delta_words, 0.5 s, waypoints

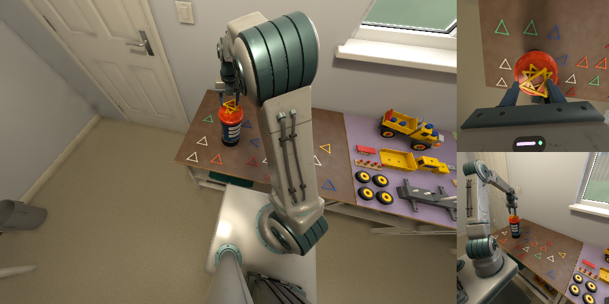R 4 495 531, 0 100 0, 100 0 -1, 56. Base. Camera 1538, 0 87 49, 100 0 0

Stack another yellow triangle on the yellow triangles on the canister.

R down 17 away 1 open 11 B500500500
